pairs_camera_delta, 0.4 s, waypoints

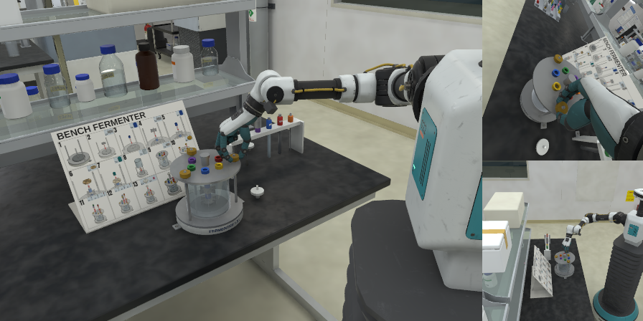R -18 -12 1156, 3 89 46, -99 9 -11, 19, tips 11 30 123, 24 61 124, 8 67 125, -10 43 56, -22 42 51. Base. Camera 710, -4 -89 -46

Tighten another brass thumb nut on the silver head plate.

position x=+0 y=-3 z=+4 rotation rx=+0.4 ry=+5.8 rz=+2.8 grip=-15 thumb thumb_x=+13 thumb_y=+25 thumb_z=-10 index index_x=-2 index_y=-8 index_z=-3 middle middle_x=-3 middle_y=-19 middle_z=-8 ring ring_x=+0 ring_y=+1 ring_z=+0 little little_x=+0 little_y=+0 little_z=+0 | base forward=+0 left=+0 turn_left=+0.0
